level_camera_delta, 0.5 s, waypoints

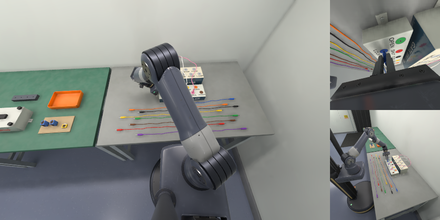R 4 665 520, 67 74 7, -11 0 99, 10. Base. Camera 740, 0 87 50, 100 0 0

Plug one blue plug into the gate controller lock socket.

R499518499500500500490 B500500500
